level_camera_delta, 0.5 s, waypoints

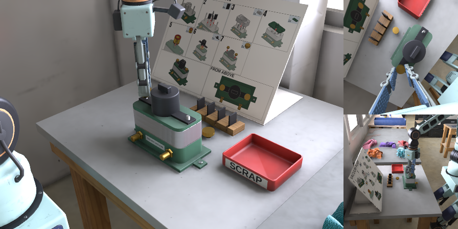R -79 372 762, -1 100 0, 0 0 -100, 28. Camera 513, -2 51 86, 100 5 0

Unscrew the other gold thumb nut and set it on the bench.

R500501500501364500490
